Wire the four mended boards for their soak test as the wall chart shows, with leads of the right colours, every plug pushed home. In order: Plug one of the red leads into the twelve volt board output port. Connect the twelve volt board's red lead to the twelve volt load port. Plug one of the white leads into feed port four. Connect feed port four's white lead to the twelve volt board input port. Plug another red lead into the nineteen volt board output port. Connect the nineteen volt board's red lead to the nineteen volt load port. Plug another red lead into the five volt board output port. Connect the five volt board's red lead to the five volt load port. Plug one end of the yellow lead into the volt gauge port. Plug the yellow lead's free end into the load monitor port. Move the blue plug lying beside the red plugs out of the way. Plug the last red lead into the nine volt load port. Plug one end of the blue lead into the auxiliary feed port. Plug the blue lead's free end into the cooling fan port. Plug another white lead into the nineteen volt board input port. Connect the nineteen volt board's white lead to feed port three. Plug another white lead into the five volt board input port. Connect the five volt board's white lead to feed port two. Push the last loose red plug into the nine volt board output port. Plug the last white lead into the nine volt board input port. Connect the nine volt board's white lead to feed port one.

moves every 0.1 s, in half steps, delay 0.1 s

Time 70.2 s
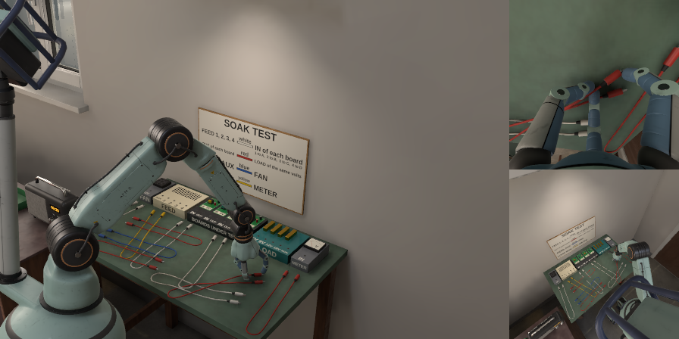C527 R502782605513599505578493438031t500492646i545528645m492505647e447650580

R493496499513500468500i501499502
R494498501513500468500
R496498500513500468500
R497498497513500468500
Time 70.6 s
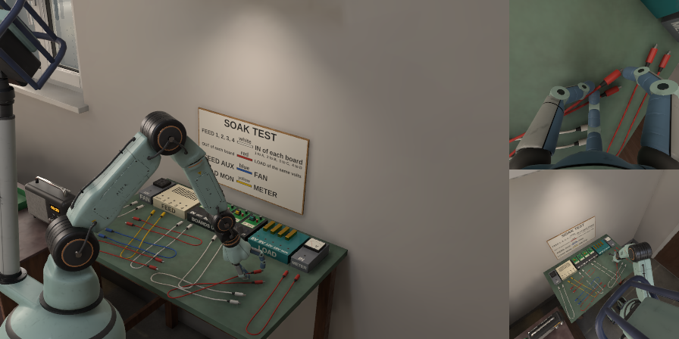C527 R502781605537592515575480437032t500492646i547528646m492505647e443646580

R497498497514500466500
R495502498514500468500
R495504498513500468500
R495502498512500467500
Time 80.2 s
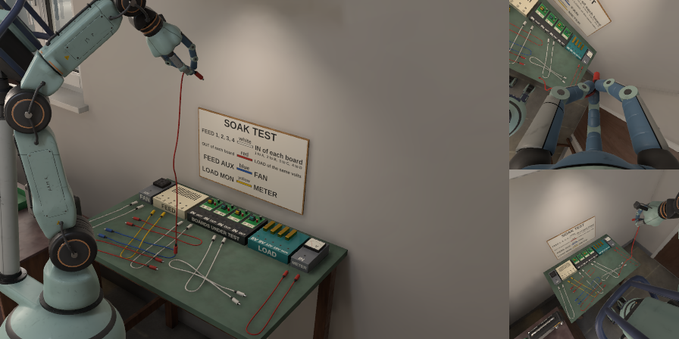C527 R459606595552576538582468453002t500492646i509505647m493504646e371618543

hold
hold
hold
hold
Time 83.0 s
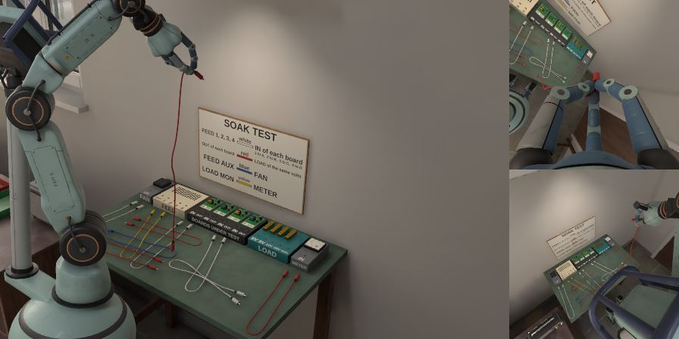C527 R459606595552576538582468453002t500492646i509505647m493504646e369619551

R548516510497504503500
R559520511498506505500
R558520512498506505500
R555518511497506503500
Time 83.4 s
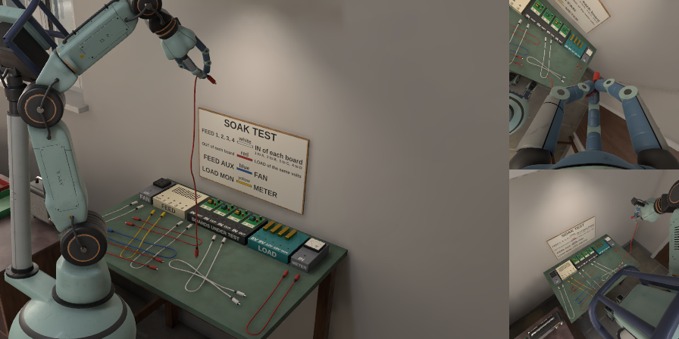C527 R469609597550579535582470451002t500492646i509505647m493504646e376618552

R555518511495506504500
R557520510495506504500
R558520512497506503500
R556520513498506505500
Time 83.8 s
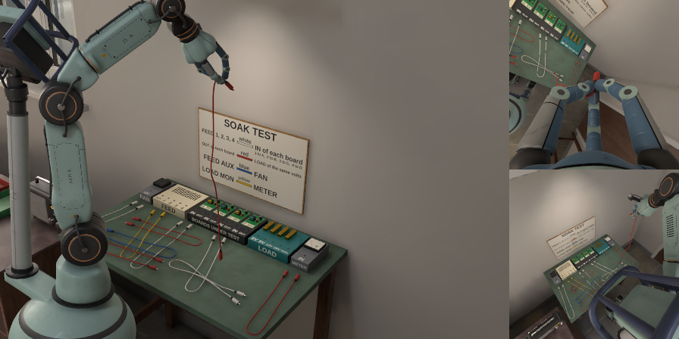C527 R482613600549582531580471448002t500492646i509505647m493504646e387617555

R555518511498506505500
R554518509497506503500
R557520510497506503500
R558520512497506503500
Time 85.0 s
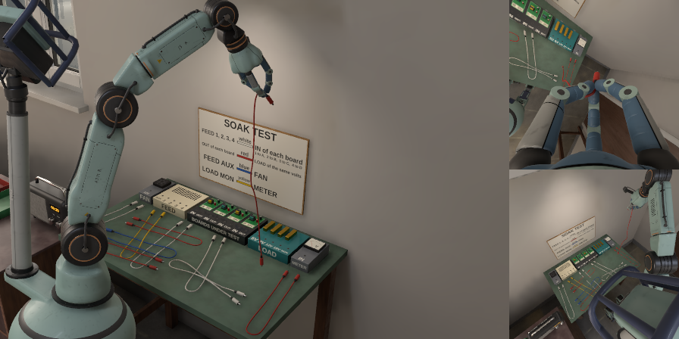C527 R509623605545587522577475442002t500492646i509505647m493504646e417621564

R500504500
R500530500498500505500
R498562501496500511500
R488584503493498514500
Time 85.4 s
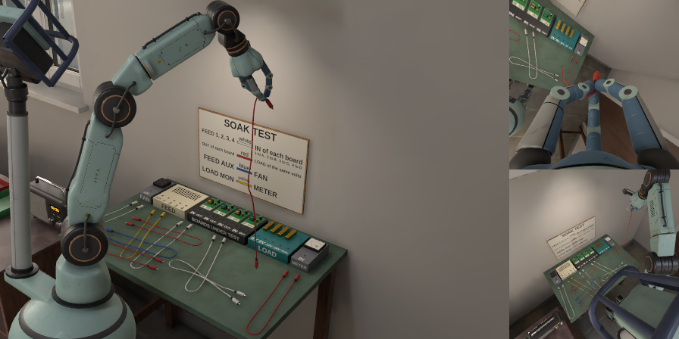C527 R509628605543588521578476442002t500492646i509505647m493504646e416621564

R471594504493496518500
R450590506493494518500
R435580506492490517500
R424574506493488514500
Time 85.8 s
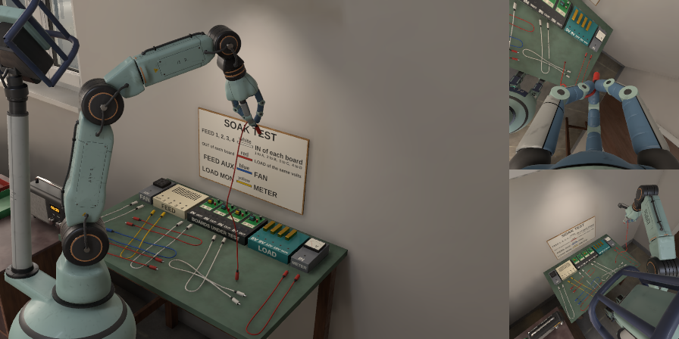C527 R500648606531594517582483446002t500492646i509505647m493504646e408619562

R423570509493488514500
R429572511493486514500
R435580515492486517500
R444586517492486517500
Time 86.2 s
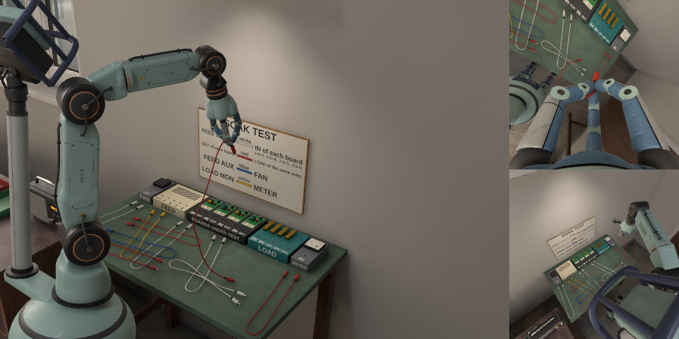C527 R484664608520597514589489455002t500492646i509505647m493504646e397617557

R455592522490486517500
R465596524490486517500
R474598526489486516500
R485602530487486516500
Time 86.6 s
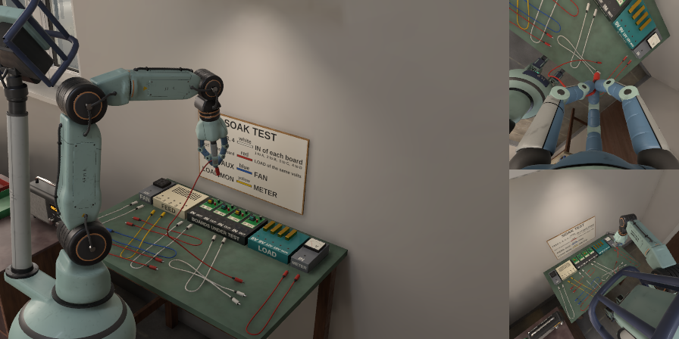C527 R474685612506599508594497466002t500492646i509505647m492504646e398617557

R493602535489488516500
R504600540490488513500
R511600541490490513500
R517594545493492509500
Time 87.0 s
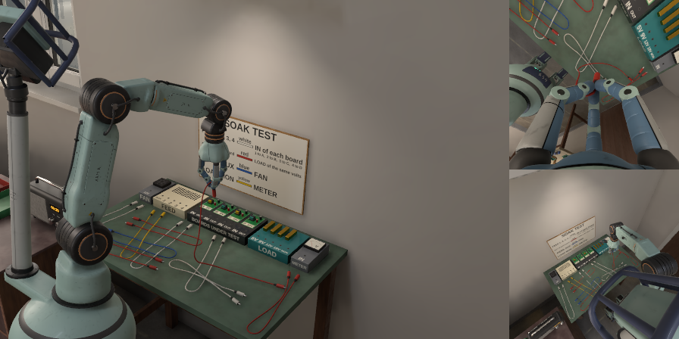C527 R473708620495600499597504475002t500492646i509505647m492504647e409620567

R522594547494492507500
R528590551495490504500
R533584557498490501500
R537576560501492497500
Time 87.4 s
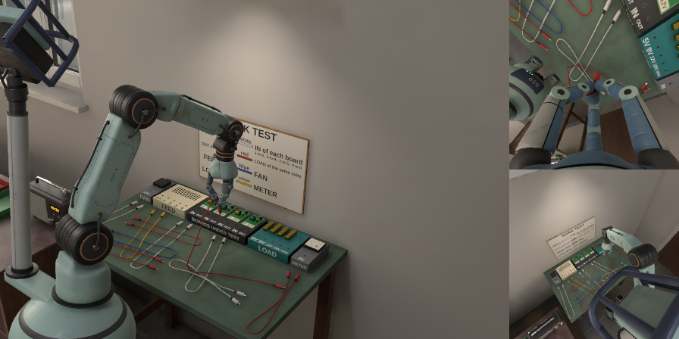C527 R478728631490599493598509481002t500492646i509505647m492504647e424628580

R541572565504492494500
R547566569506492493500
R549562573507492491500
R550558572509494490500
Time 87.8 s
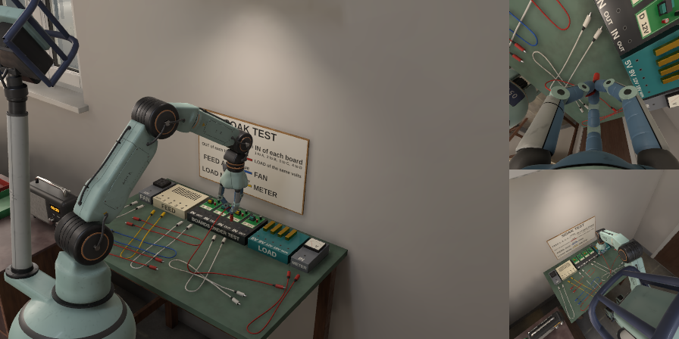C527 R488744645493600494599506487002t500492646i509505647m492504647e435641593

R547558569510494489500
R538556553
R527548536505498496500
R515528520
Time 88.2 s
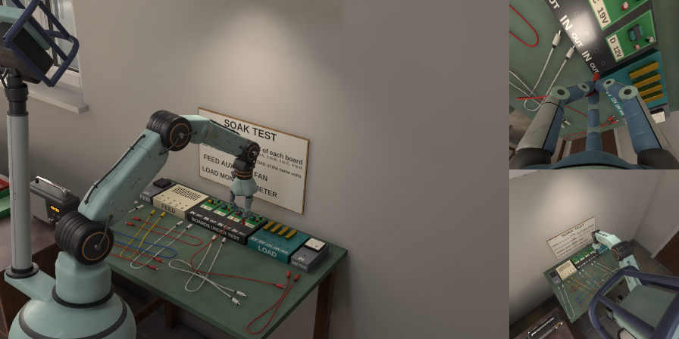C527 R497757658499600498600501491002t500492646i509505647m492504647e443654603

hold
R500498500
R499498498502500499500
hold
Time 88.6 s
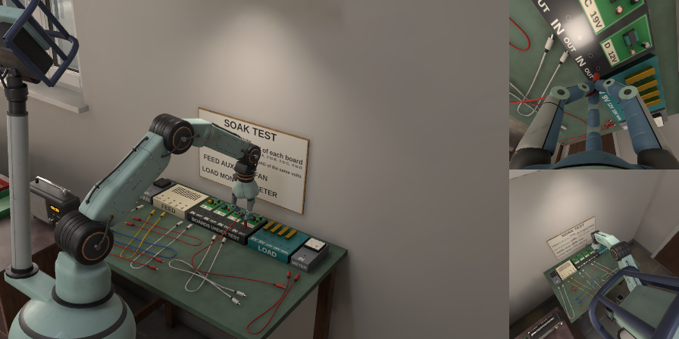C527 R498759660500600500600500491002t500492646i509505647m492504647e444657605

hold
hold
R499506509
R498514516
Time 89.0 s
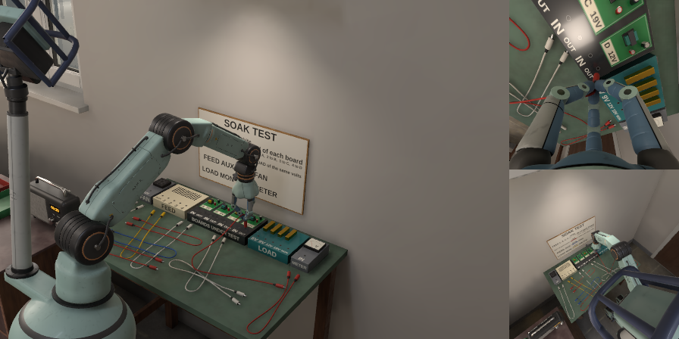C527 R498759660500600500600500491002t500492646i509505647m492504647e444657604

R500512511
R501508502
hold
hold
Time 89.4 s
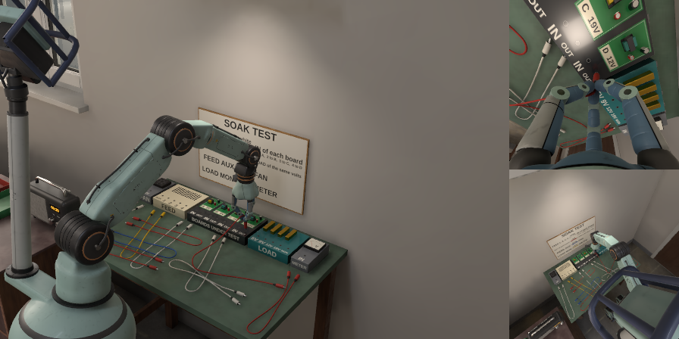C527 R498761662500600500600500491002t500492646i509505647m492504647e445659606

hold
R499500498
R498502496
R500506496
R503508497
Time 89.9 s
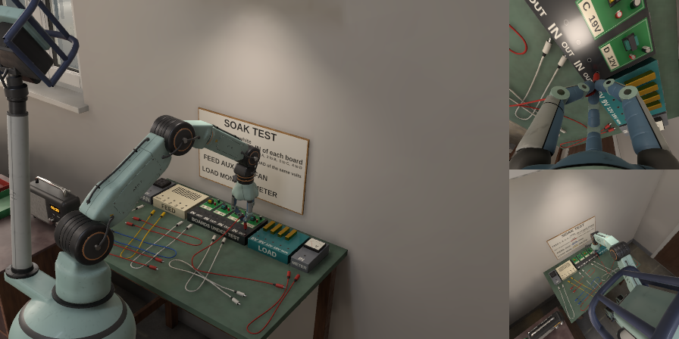C527 R498762661500600500600500491002t500492646i509505647m492504647e445659606

R502508499
R500506500
hold
R499504498
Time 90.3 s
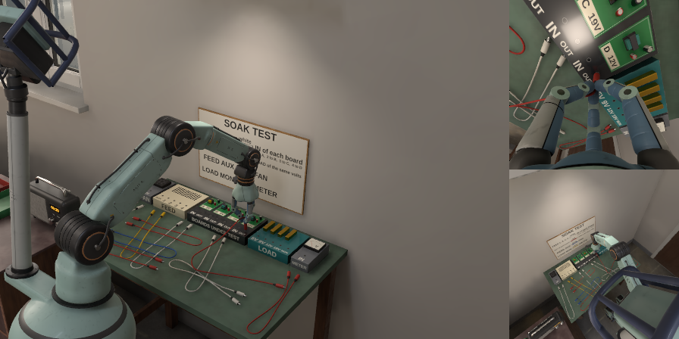C527 R498763661500600500600500491001t500492646i509504647m492503646e445659606

R496504495
R492502492
R495504493
R499506498
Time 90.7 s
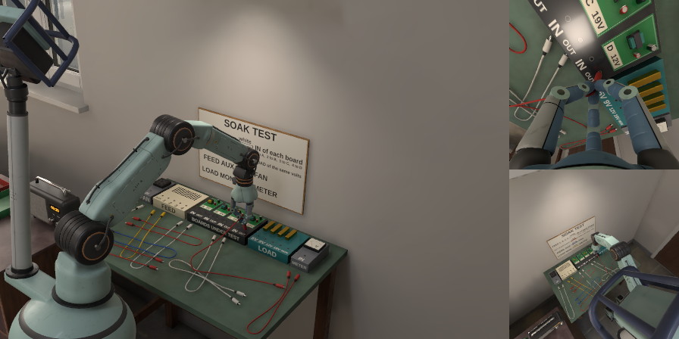C527 R497763660500600500600500491001t500492646i509504647m492503646e445658605

R501506502
R501508502i494498498
R501508502i492497497
Ri490496496
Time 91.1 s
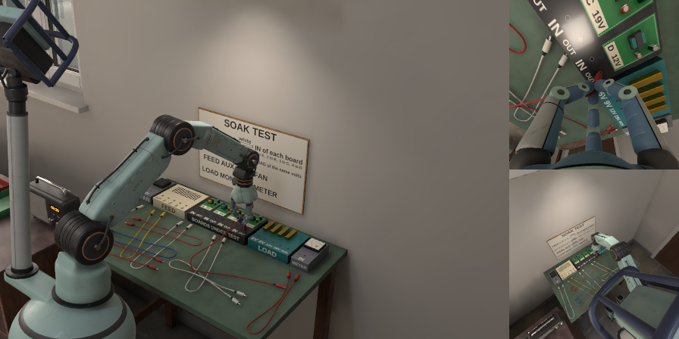C527 R497764660500600500600500491001t500492647i508504646m492503646e445658605

R504506505i489496495
R508506509i487496494
R509506511i487496493
R508506509i486496492
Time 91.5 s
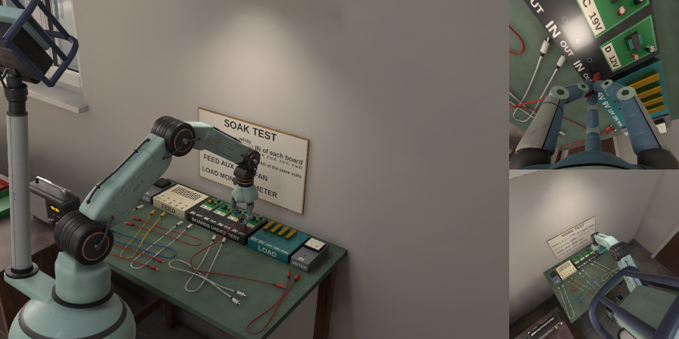C527 R498764661500600500600500491001t500491647i506503646m490502646e445659606

R505506507i487497492
Ri488498493
Ri495499497
Ri498500498
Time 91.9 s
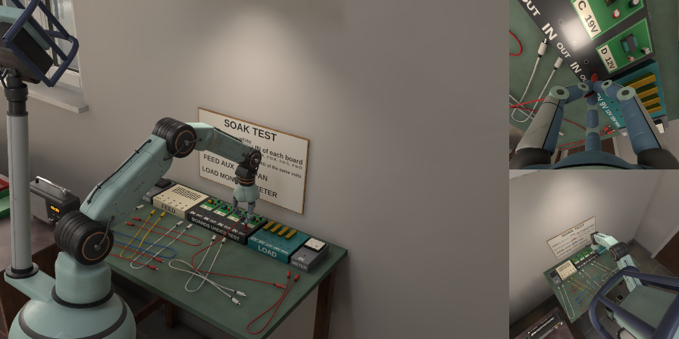C527 R499764662500600500600500491001t500491647i506503646m490502646e446661607

Ri499500499
R500512500
R499514498
R499514498t500503498i496499499
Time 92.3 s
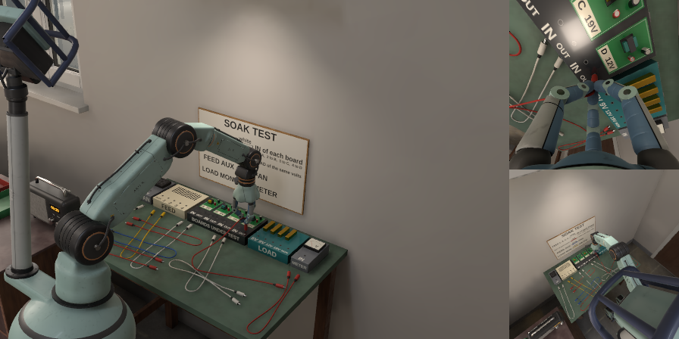C527 R499764662500600500600500491001t500492647i508504646m491503646e446661607

R500516500t500505497i494498498
R500516500t500506496i493498498m504500499
R500516500t500508496i491497498m507501499
R500518500t500510495i490497497m510502498
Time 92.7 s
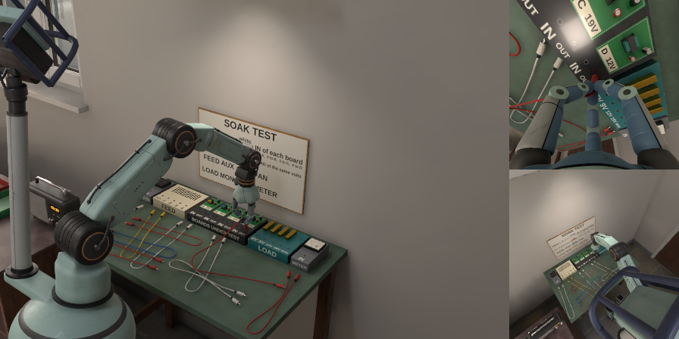C527 R499765662500600501600500491001t500492646i507504646m491503646e446661607

Rt500512494i489497496m512502498
R500514500
R500516500
R500518500
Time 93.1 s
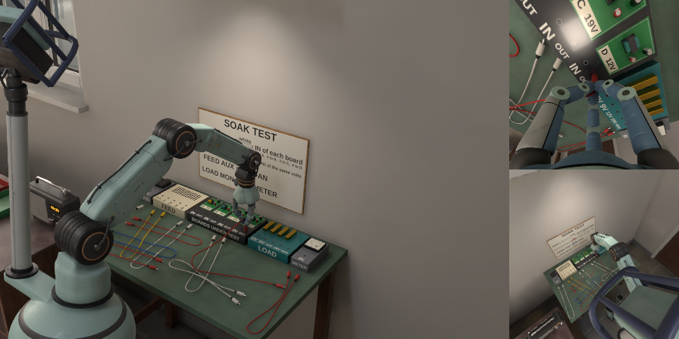C527 R499766662500600501600500491000t500493646i507504647m491503647e446662607

hold
R499518498
Rt500501499i498498498m505499498
Rt500502498i497497496m507499496
Rt500503498i496497496m510499495
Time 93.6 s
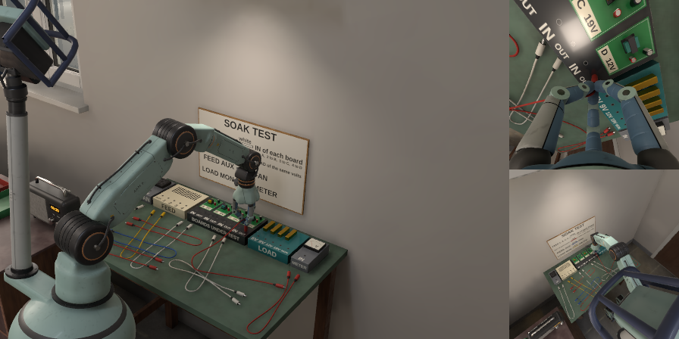C527 R499766662500600501600500491001t500493646i507504646m492503646e446662607

Rt500505498i493496495m512500495
Rt500506498i490495495m513500496
Rt500507498i490496497m511502498
hold
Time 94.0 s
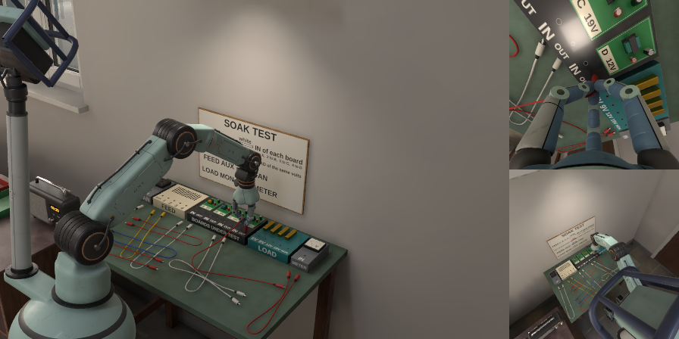C527 R499766662500600501600500491000t500493646i509504645m494503645e446662607

R500514500
R500506500
R500496500
R500496500t500500499i496499499m501500500
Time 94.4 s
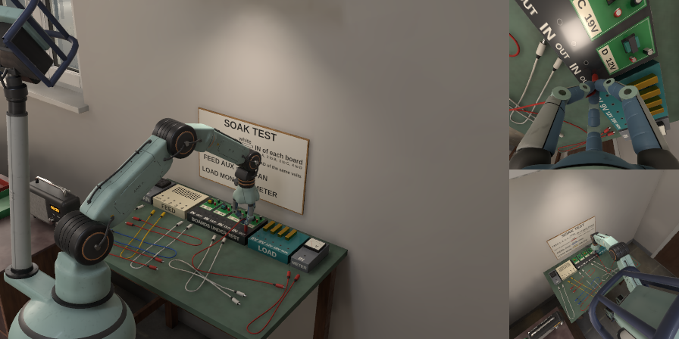C527 R499765662500600500600500491000t500494647i509504647m494504646e446662607

Ri494498498
Ri495499498
Ri496499498
hold
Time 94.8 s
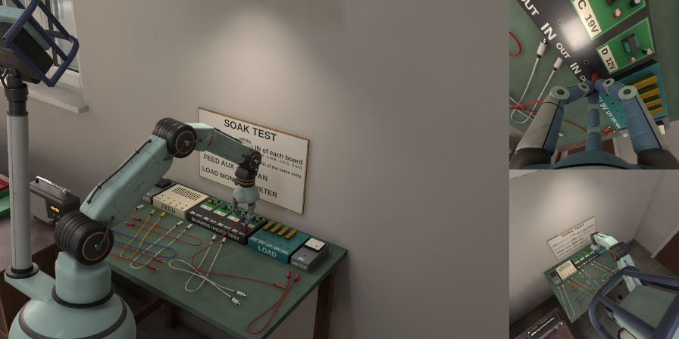C527 R499765662500600500600500491001t500492646i509504647m493503647e446661607

Rt500491500i506505500m494504500
Rt500490500
Rt500489501i506504500m493504500
Ri508504500m494504500
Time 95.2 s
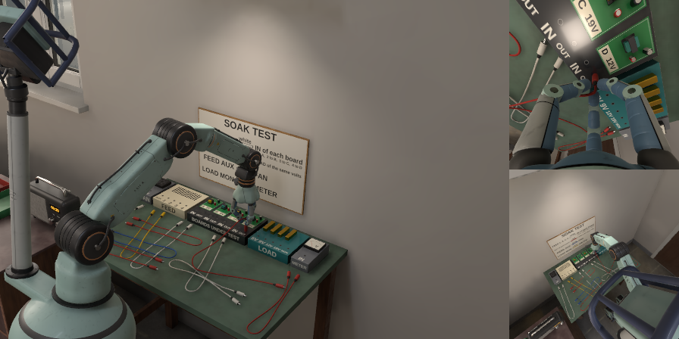C527 R499765662500600500600500491014t500484646i513508647m488506646e446661607

Ri508505500
Rt500499500i509506501
Ri510506501
Ri511506501
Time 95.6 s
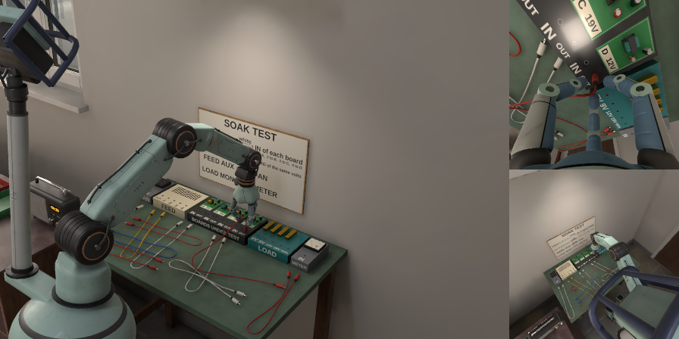C527 R499765662500600500600500491028t500480647i523513647m484510646e446661607

Ri511506501
Ri511506500
Ri511506500
Ri510506499
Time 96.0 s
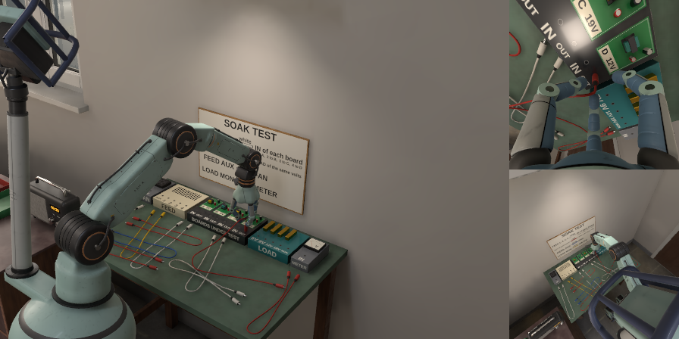C527 R499765662500600500600500491038t500480647i536521648m483510646e446661607

Ri510506499
R503496501
R509470511i504502499
R516442522502500499500
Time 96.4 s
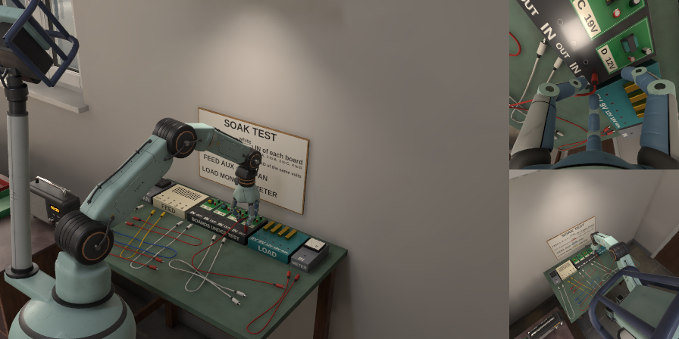C527 R499764662500600500600500491046t500480647i546527647m483510646e446661607

R515426520508504499500
R511426506514508498500
R513442479521516498500
R513466455524524501500
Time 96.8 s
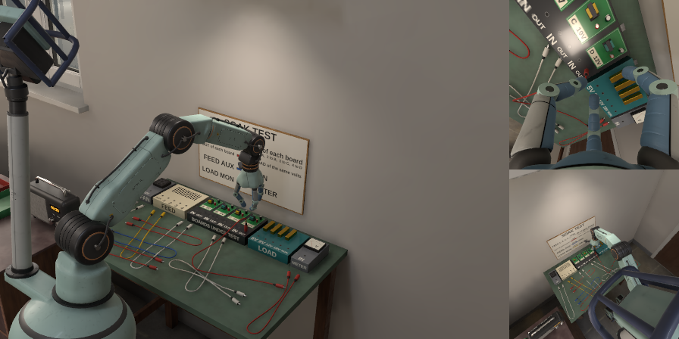C527 R502749665501600508599500487047t500480647i547527647m483510646e445657604

R514486442524528501500
R515496439523528497500
R515500439520530496500
R513502438518532497500
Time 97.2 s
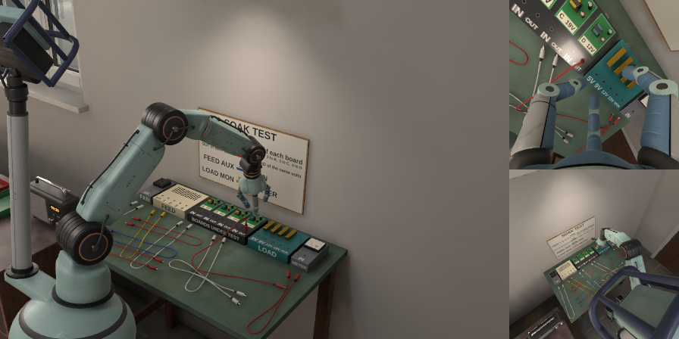C527 R506746653506597525594503466047t500480647i547527647m483510646e442644592

R513502440517532493500
R513502440516532491500
R511504439513534490500
R511504441510534489500
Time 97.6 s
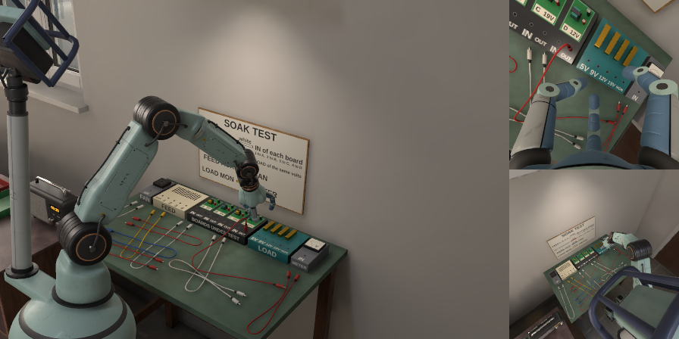C527 R509746640519592534583504444047t500480647i547527647m483510646e438637584

R511504441510534487500
R511504441507534486500
R510504441504532483500
R511504441502534484500
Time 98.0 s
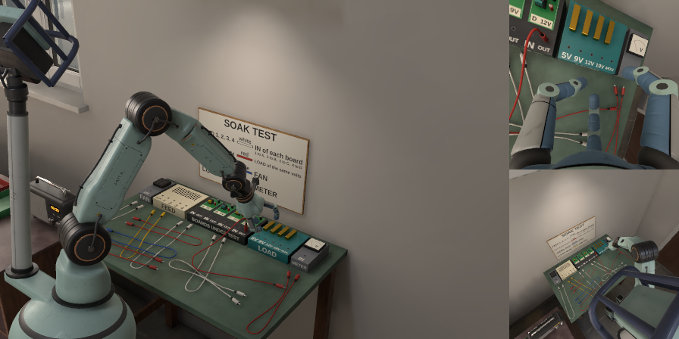C527 R512747627537587533566501425047t500480647i547527647m483510646e434632578

R511504441500534485500
R513504440497534484500
R513506440497534482500
R511512441492532482500
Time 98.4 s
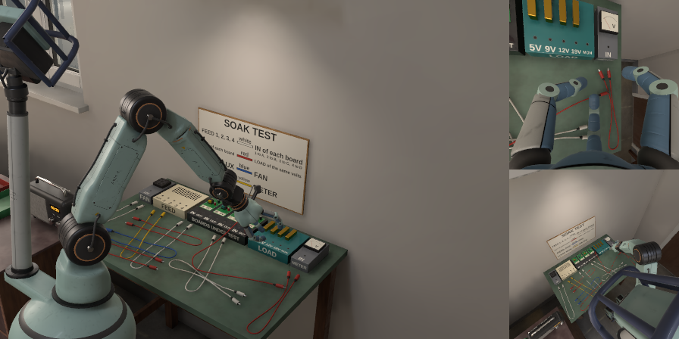C527 R515747614554581522545494411047t500480647i547527647m483510646e431630576

R512522442488532483500
R512534447485532485500
R510550463482532488500
R506568478477530488500
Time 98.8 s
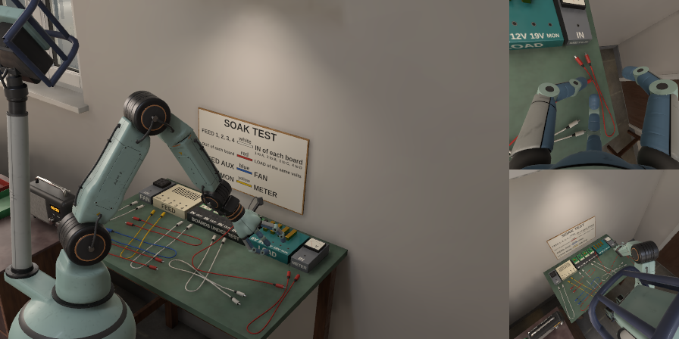C527 R518752601566575500520482404047t500480647i547527647m483510646e433632578

R501576493474526490500
R500580504474522490500
R498578505484512494500
R499570503
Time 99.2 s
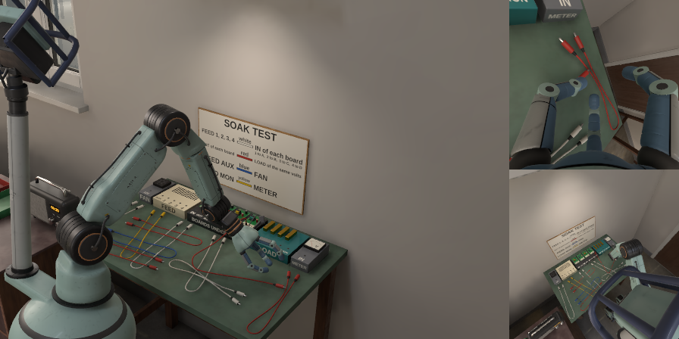C527 R519768599569567475501464407047t500479647i547527647m483510646e443645592

R500540500499500498500
R500514500
hold
hold
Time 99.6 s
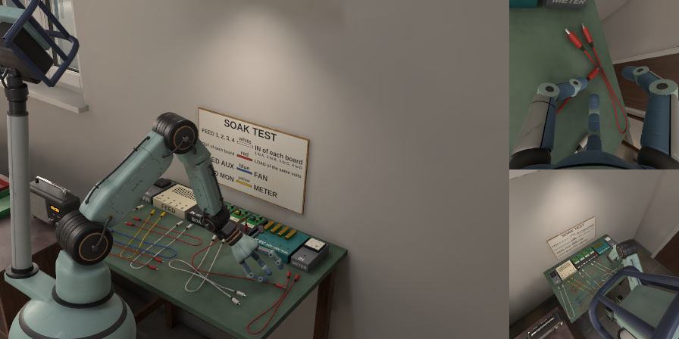C527 R519776599570566474500463407047t500479647i547527647m483510646e448653597

Rt500509499m507496500
hold
Rt500507500
hold
hold
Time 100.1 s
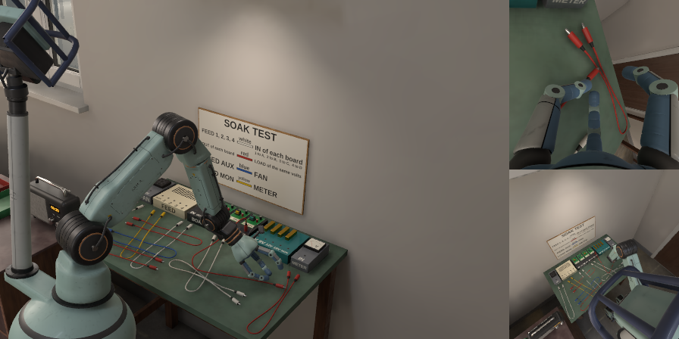C527 R519776599570567474500463407037t500488646i547527647m489506646e448653597

hold
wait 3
R518502497500504500500
R536504493499508503500
R540510492
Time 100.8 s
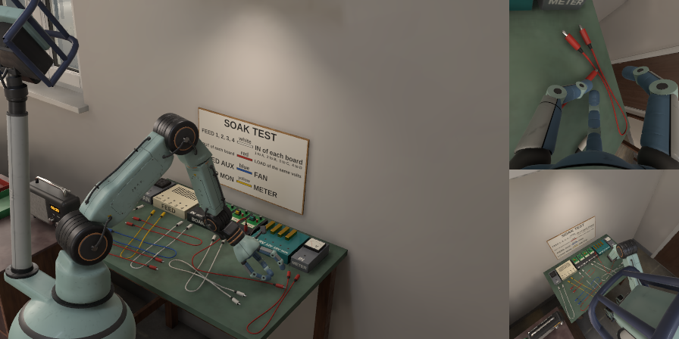C527 R521776598569567472499463407036t500488647i547527647m490506646e449654597

R533512490
R520514491
R509516496
R504518498
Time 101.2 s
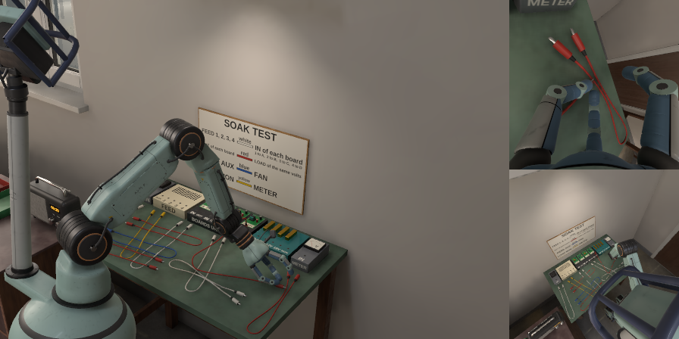C527 R527779596568567471498462407036t500488647i547527647m490506646e453657596

R502518499
R494510502
R487502506
R482500508m499499501
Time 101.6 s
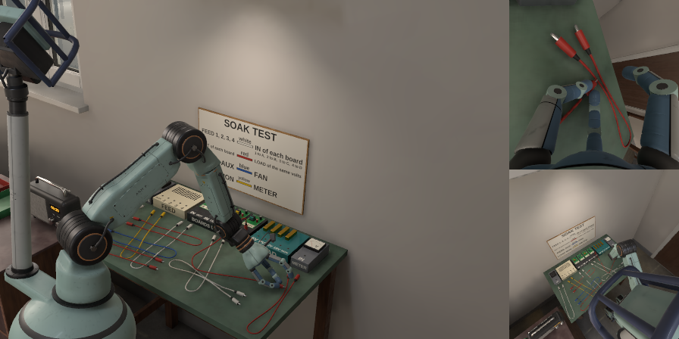C527 R527781596568567471498463407036t500489647i547527647m491506646e454660597

R478500509t500499499m498499501
R472500510m498498501
R468502512
R478502509m498498500
